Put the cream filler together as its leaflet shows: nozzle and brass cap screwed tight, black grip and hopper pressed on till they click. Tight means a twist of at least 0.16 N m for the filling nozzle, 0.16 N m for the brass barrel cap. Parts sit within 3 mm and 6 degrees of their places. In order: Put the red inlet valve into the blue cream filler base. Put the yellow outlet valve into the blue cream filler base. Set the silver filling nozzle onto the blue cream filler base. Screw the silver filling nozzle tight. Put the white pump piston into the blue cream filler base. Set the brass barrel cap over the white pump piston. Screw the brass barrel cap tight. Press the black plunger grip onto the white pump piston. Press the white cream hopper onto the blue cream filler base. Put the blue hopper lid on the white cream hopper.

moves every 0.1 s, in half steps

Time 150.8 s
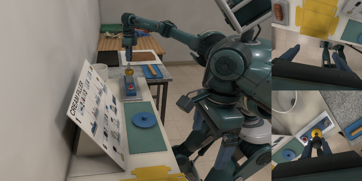C531 R493596503500600500531500595031e551563545 L542586329500600500489500599110e598562290

R499522497
R500526500
R499520502
R500518500
R500518500
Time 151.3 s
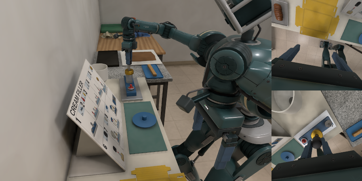C531 R493601503500600500531500595031e551565545 L542586329500600500489500599110e598562290

R500518500
R500516500
hold
hold
hold
R500508500
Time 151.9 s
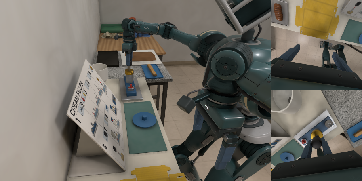C531 R493603503499600500532501595031e552566546 L542586329500600500489500599110e598562290

R500504500499500497515
R500502500
R500502500501500498500
hold
hold
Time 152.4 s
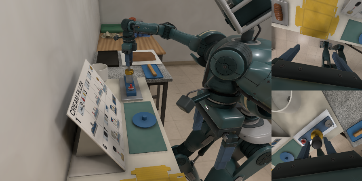C531 R493603503500600500532500595046e552566545 L542586329500600500489500599110e598562290

hold
R500480500
R498458499501502503485
R496434500501508503500
R490422501500514500500
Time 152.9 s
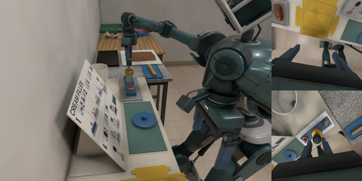C531 R492593503499600500535500594031e550563544 L542586329500600500489500599110e598562290

R469428501498522499500e474462474
R446450502500528500500e467456465
R424476505500534500500e457464455
R409500506500536500500e448476446
R405518506502536501500e446492442
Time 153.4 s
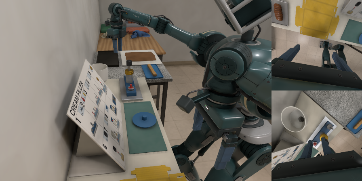C531 R477584504500600499557500582031e541555534 L542586329500600500489500599110e598562290

R408530505502536501500
R422550504502534501500
R440564505501532503500
R464560503501524503500
R485546503499516502500
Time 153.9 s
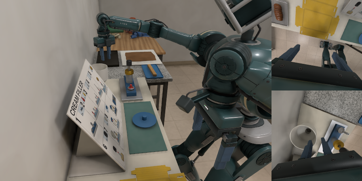C531 R459596505500600500578500562031e530558522 L542586329500600500489500599110e598562290

R497528501500508500500
hold
R500502500
hold
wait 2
R499514502
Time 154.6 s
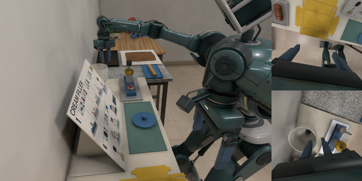C531 R459599505500600500580500559031e530559523 L542586329500600500489500599110e598562290

R498530503500500500490
R498548503
R497556501
R500548500
R500534500
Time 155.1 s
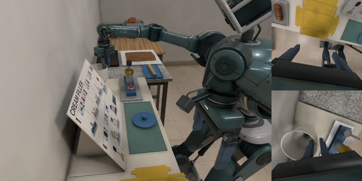C531 R458610506500600500580500559021e530564524 L542586329500600500489500599110e598562290

R500518500
hold
hold
R500498500500500500480
hold
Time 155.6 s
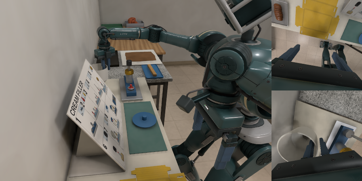C531 R458613506500600500580500559017e530565525 L542586329500600500489500599110e598562290

R500500500
hold
hold
hold
R500484500500500500500
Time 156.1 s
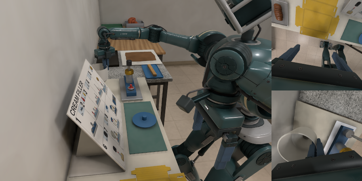C531 R458613506500600500581500559004e530565525 L542586329500600500489500599110e598562290

R503466499
R509440496
R521422491
R539418483
R559426476
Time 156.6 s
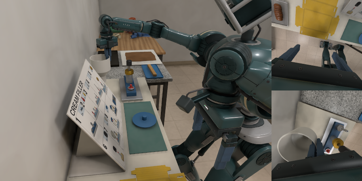C531 R464596503499600500580500559004e532559526 L542586329500600500489500599110e598562290

R576444471
R585456467e543484542
R591470464
R595482462
R597490463
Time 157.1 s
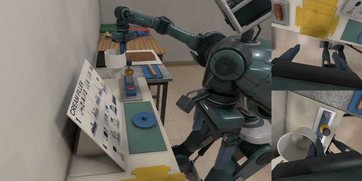C531 R485587495499600501580500559004e543556537 L542586329500600500489500599110e598562290

R594496463498500499500
R588506467
R574514470
R548524481
R522528489
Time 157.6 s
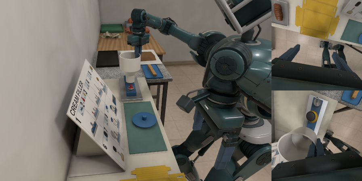C531 R505589488499600501580500560004e550558543 L542586329500600500489500599110e598562290

R506520497
hold
hold
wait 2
R500514500
R500526500499500502500
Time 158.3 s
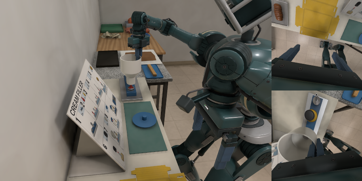C531 R506592488500600500580500559004e550560544 L542586329500600500489500599110e598562290

R500532500e508506507
R500530500
R500524500
R500520500
R500518500
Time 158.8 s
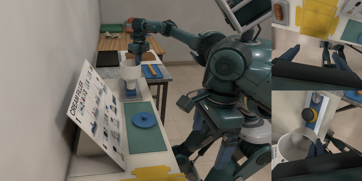C531 R506600488499600500580501559004e551562545 L542586329500600500489500599110e598562290

R500518500
R500516500
R500514500
R500510500
hold
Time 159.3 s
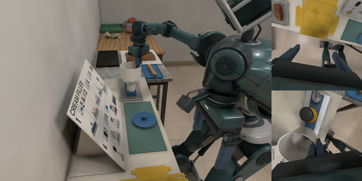C531 R506603488499600500580501559004e552563545 L542586329500600500489500599110e598562290

hold
R498504499
R498500499500500500515
hold
hold
hold
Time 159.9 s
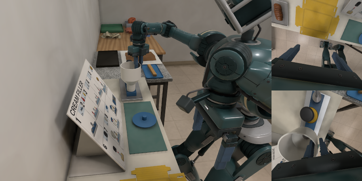C531 R506603487499600500580501559019e551563545 L542586329500600500489500599110e598562290

hold
hold
R502482501
R503460499501500498500
R501432498501498498500
R499412493501496498529
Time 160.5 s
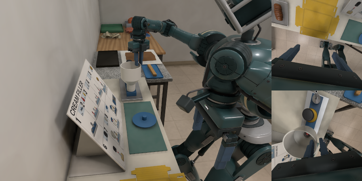C531 R506595487500600500580500560019e550560544 L542586329500600500489500599110e598562290

R501408478500492500500e480456475
R503420458500488500500e479442468
R506452432500486500500e471448458
R507480410500484500500e459462450
R508498397500482500500e451472440
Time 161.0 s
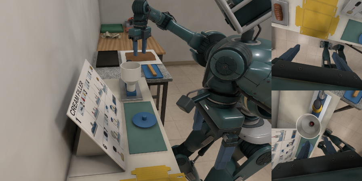C531 R507579474500600500573500568048e543548534 L542586329500600500489500599110e598562290

R509500390500482500500e450474430
R510504389498482499500e451478424
R510508389498480499500e453482421
R510520393500480500500e456490420
R508536397499480502500e459500422
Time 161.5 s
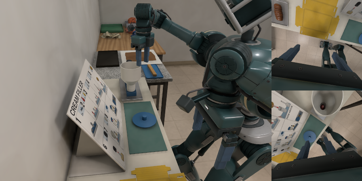C531 R510581445500600501560499580048e530543514 L542586329500600500489500599110e598562290

R508556408497480501500e465512432
R507572422498482499500
R505588438500482500500
R502598451499480502500
R503606465499482502500
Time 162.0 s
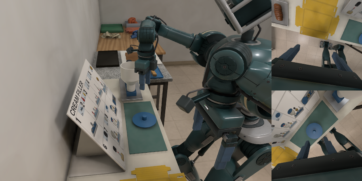C531 R511600426500600501545499589048e522550499 L542586329500600500489500599110e598562290

R502608476498484499500
R502604485498484499500
R500596491500486500500
R500572496499490502500
R501548498499492502500
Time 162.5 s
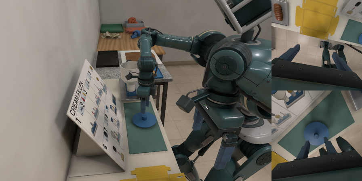C531 R511626422500600500533500594048e518563495 L542586329500600500489500599110e598562290

R500522500
R500508500
hold
hold
hold
R497516501
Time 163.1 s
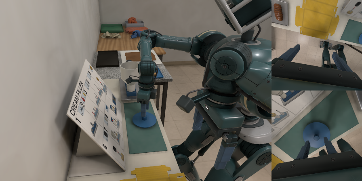C531 R512629422500600500532500595048e518565495 L542586329500600500489500599110e598562290

R498532499500500500487
R500540500
R500536500
R500522500
hold
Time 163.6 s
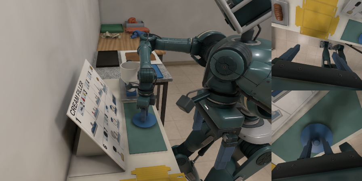C531 R511637422500600500532500595035e517569495 L542586329500600500489500599110e598562290

hold
R500498500500500500465
hold
R500500500
hold
hold
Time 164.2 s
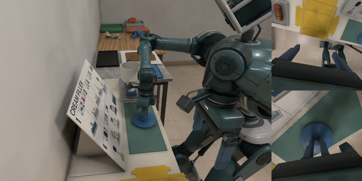C531 R511637422500600500532500595020e517569495 L542586329500600500489500599110e598562290

hold
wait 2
R500482500
R500460500
R499430502
R499408506
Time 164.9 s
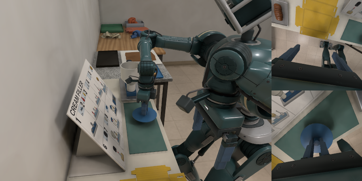C531 R511629422500600500532500595020e518565495 L542586329500600500489500599110e598562290

R495394513
R494394522
R491392532
R488398542
R484406553
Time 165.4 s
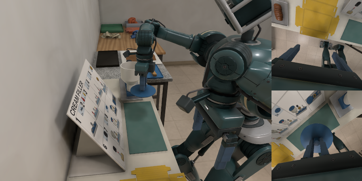C531 R509599430500600500532500595020e522553502 L542586329500600500489500599110e598562290

R482416565
R478428580
R475438589e534482563
R473454597e537488565
R472466603501500498500e545484567
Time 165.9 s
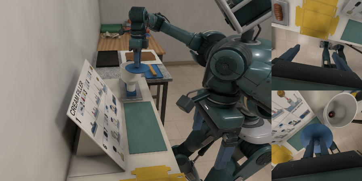C531 R503582452500600500531500595020e530547517 L542586329500600500489500599110e598562290

R470480607e544494564
R470490607e540508559
R471504601e536522555
R476516587e530524544
R485528558e521522532
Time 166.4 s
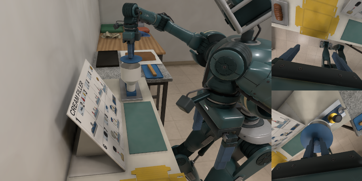C531 R496583478500600499532500595020e540550532 L542586329500600500489500599110e598562290

R492532526
R497520505
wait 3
R500500500
hold
hold
R500510500
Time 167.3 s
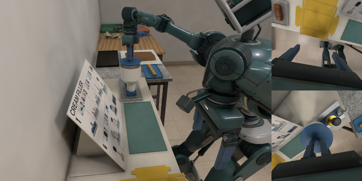C531 R495586480500600500531500595020e541552534 L542586329500600500489500599110e598562290

R500520500
R500522500
R500518500
R500516500
R500514500
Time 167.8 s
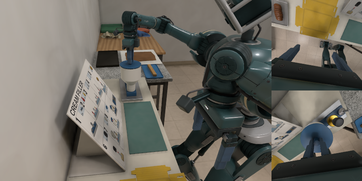C531 R495591479500600500532500595020e541554535 L542586329500600500489500599110e598562290

R500510500
R500506500500500500500
R500502500
hold
R500502500500500500514
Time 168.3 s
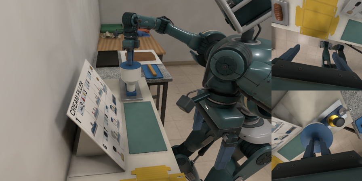C531 R495592479500600500532500595021e541555535 L542586329500600500489500599110e598562290

hold
hold
hold
hold
hold
R500482500
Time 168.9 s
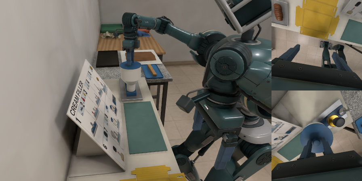C531 R495592479500600500532500595035e541555535 L542586329500600500489500599110e598562290

R502464501502500501540
R512450511502500501540
R526446526500500500540
R547456547500500500532
R562468565
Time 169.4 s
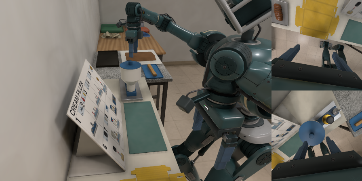C531 R501581485499600500532500595066e546552538 L542586329500600500489500599110e598562290

R568482571
R564490566
R550496549
R532500532
R516500516
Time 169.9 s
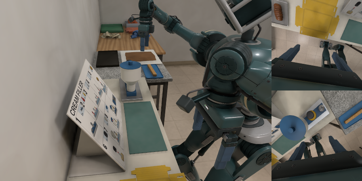C531 R515578499499600500532500595080e560557549 L542586329500600500489500599110e598562290

R504500505
hold
hold
hold
hold
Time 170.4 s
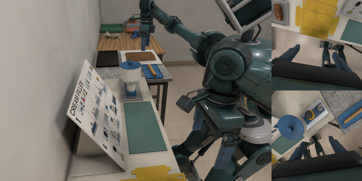C531 R516578500499600501532500595080e560557549 L542586329500600500489500599110e598562290

hold
hold
hold
